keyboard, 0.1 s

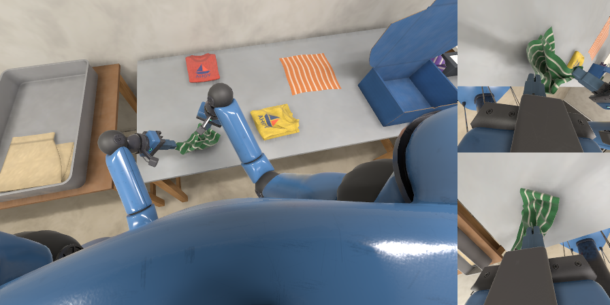R -90 647 403, -29 95 14, 91 32 -25, 2. L -227 666 325, 52 78 35, 69 -63 36, 2. Base. Camera 1594, 0 92 40, 100 0 0

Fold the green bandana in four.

R> d4 r8 w6 e3 j1 L> a3 r10 w6 k1 q3 z2
